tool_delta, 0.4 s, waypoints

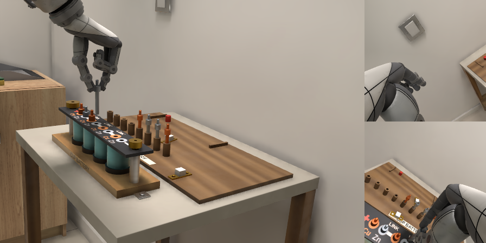R -163 178 840, 3 100 2, 81 -4 58, 2, tips 16 37 134, 18 61 136, 7 48 68, -12 46 60. L -365 38 1231, 0 100 0, -81 0 -59, 104, tips 9 10 133, 25 -112 135, 6 -113 135, -11 -113 131. Base. Camera 343, 2 28 96, 100 -7 0

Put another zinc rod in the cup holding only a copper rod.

R499499518503500501498t502514495i502486495m500500500r500500500 L500500500500500500500 B500500500
